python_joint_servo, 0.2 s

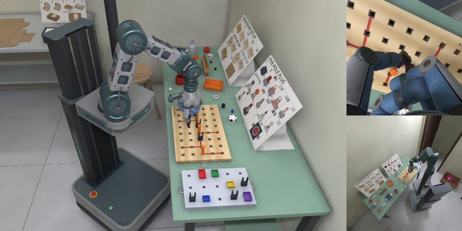R joints 37 -92 12 122 0 46 -54, 380 162 127, 0 0 -100, -33 95 0, 21, tips 0 -20 157, -15 0 129, 0 20 157, 23 0 97. Torso joints 579. Base. Camera 934 -705 1042, -45 60 -66, 80 60 1
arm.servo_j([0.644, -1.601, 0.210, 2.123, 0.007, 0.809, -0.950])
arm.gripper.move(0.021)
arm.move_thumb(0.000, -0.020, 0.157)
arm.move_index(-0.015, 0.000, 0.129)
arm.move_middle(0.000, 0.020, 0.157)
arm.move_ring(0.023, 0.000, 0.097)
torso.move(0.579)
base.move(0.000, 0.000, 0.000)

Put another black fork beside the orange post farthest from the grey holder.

arm.servo_j([0.540, -1.660, 0.248, 2.112, 0.006, 0.780, -1.048])
arm.gripper.move(0.006)
arm.move_thumb(0.000, -0.017, 0.156)
arm.move_index(-0.017, 0.000, 0.127)
arm.move_middle(0.000, 0.015, 0.156)
arm.move_ring(0.023, 0.000, 0.099)
